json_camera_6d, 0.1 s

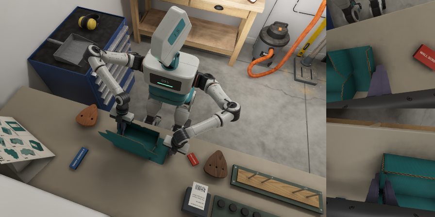R -256 150 1226, -17 78 60, 93 33 -17, 9. L 44 256 1167, -15 48 86, 92 39 -6, 0. Base. Camera 1151, 3 -52 -85
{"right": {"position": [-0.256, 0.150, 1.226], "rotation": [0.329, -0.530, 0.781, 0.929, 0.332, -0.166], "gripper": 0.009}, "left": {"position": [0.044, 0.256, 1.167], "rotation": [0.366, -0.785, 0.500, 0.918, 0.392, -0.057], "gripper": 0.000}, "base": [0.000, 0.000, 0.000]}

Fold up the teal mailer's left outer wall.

{"right": {"position": [-0.256, 0.152, 1.230], "rotation": [0.331, -0.540, 0.774, 0.929, 0.331, -0.166], "gripper": 0.000}, "left": {"position": [0.043, 0.262, 1.177], "rotation": [0.366, -0.786, 0.497, 0.928, 0.347, -0.135], "gripper": 0.000}, "base": [0.000, 0.000, 0.000]}
